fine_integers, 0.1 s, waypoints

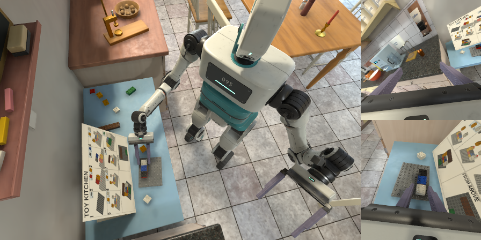R 546 -139 31, 48 52 -71, 74 -67 0, 46. L 397 406 406, 92 -13 -37, -30 -85 -43, 128. Base. Camera 626 170 1078, -35 -29 -89, -68 73 3
54588,-13883,3085,-24228,-10685,-10062,4609,39741,40604,40628,-23311,7552,-16450,12800,0,0,0

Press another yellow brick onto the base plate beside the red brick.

54678,-14106,5588,-24319,-10664,-10095,4609,39734,40605,40613,-23314,7550,-16451,12800,-4,3,2
